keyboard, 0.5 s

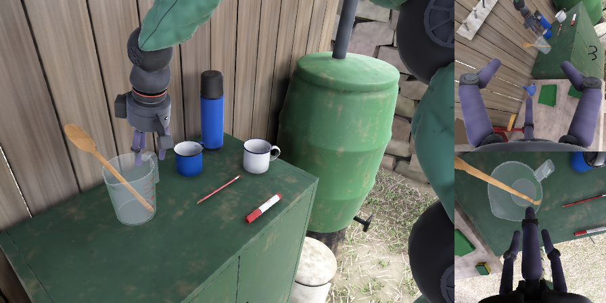R -166 390 578, -16 97 16, 48 -6 87, 48. L -240 218 -65, 6 16 99, 92 37 -12, 102. Camera 595, 1 55 83, 100 -2 0

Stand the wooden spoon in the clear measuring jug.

R> d79 f41 s19 i6 q14 l15
